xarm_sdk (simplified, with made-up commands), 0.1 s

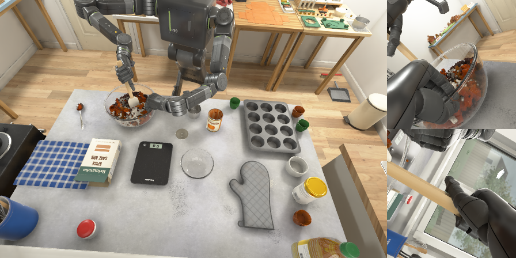R 571 -111 268, 94 -23 -25, 24 97 -1, 0, tips 65 97 77, 23 43 57, 5 44 53, -13 42 47, -29 39 44. L 497 19 103, -11 -40 -91, 23 88 -42, 0, tips 13 -38 124, 18 -54 125, 2 -49 124, -12 -48 122, -27 -49 109. Base. Camera 1067 416 865, -55 -17 -82, -35 94 4
right.set_servo_cartesian([571.2, -111.0, 268.1, -177.2, 75.7, 169.0])
right.set_gripper_position(0)
right.move_thumb(64.6, 97.4, 76.5)
right.move_index(22.6, 42.6, 57.3)
right.move_middle(5.4, 44.2, 52.8)
right.move_ring(-12.6, 41.7, 46.5)
right.move_little(-28.5, 39.3, 44.5)
left.set_servo_cartesian([497.5, 19.0, 103.2, -155.3, -0.2, 165.2])
left.set_gripper_position(0)
left.move_thumb(12.9, -37.6, 123.6)
left.move_index(18.0, -53.7, 125.1)
left.move_middle(1.9, -48.8, 124.2)
left.move_ring(-12.2, -48.0, 121.8)
left.move_little(-27.5, -49.4, 109.1)
base.move(0.0, 0.0, 0.0)

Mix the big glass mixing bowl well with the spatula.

right.set_servo_cartesian([576.2, -98.5, 297.3, -173.5, 75.4, 172.6])
right.move_thumb(64.3, 95.2, 79.4)
right.move_index(23.3, 45.1, 56.5)
right.move_middle(5.5, 46.7, 53.2)
right.move_ring(-12.5, 43.2, 46.7)
right.move_little(-28.5, 39.6, 42.7)
left.set_servo_cartesian([496.9, 16.6, 104.0, -155.1, 0.0, 164.9])
left.move_thumb(9.2, -68.0, 108.6)
left.move_index(19.7, -35.4, 116.7)
left.move_middle(4.7, -39.3, 118.3)
left.move_ring(-12.2, -48.1, 121.8)
left.move_little(-27.4, -49.2, 109.1)
base.move(-0.1, 0.0, 0.0)
